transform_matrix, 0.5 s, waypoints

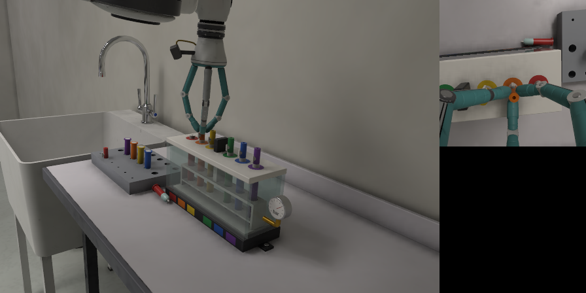R 532 -378 190, -1 4 -100, 77 64 2, 7, tips 0 -9 198, 9 5 198, -9 5 197. Base. Camera -109 -894 411, 77 56 -30, 60 -80 5
matrix: -0.639 0.769 -0.013 0.532 0.768 0.639 0.044 -0.378 0.042 0.018 -0.999 0.190; gripper: 0.007; thumb: 0.000 -0.009 0.198; index: 0.009 0.005 0.198; middle: -0.009 0.005 0.197
base: 0.000 0.000 0.000

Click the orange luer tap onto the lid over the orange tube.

matrix: -0.638 0.770 -0.013 0.532 0.769 0.638 0.043 -0.379 0.041 0.017 -0.999 0.194; gripper: 0.000; thumb: 0.000 -0.001 0.196; index: -0.003 -0.002 0.194; middle: 0.003 -0.001 0.194
